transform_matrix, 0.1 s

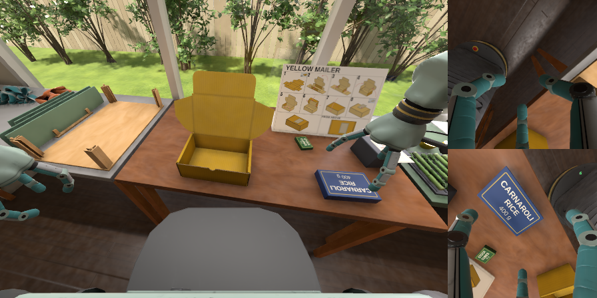R 369 -387 896, 0 0 -100, -29 96 0, 142, tips 0 -81 147, 70 40 147, -70 41 147. L 267 419 896, 0 0 -100, 50 87 0, 60, tips 0 38 147, 33 -19 146, -33 -19 147. Base. Head 0 46. Camera 104 0 1224, 69 0 -72, 0 -100 0
right matrix: -0.956 -0.294 0.000 0.369 -0.294 0.956 0.005 -0.387 -0.001 0.005 -1.000 0.896; gripper: 0.142; thumb: 0.000 -0.081 0.147; index: 0.070 0.040 0.147; middle: -0.070 0.041 0.147
left matrix: -0.867 0.498 0.000 0.267 0.498 0.867 -0.003 0.419 -0.002 -0.003 -1.000 0.896; gripper: 0.060; thumb: 0.000 0.038 0.147; index: 0.033 -0.019 0.146; middle: -0.033 -0.019 0.147
base: 0.000 0.000 0.000
head: 0.001 0.803

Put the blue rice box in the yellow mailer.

right matrix: -0.995 -0.098 -0.001 0.369 -0.098 0.995 -0.004 -0.424 0.002 -0.004 -1.000 0.890; middle: -0.070 0.040 0.147
left matrix: -0.867 0.498 0.000 0.268 0.498 0.867 -0.003 0.419 -0.002 -0.003 -1.000 0.896; thumb: 0.000 0.037 0.146
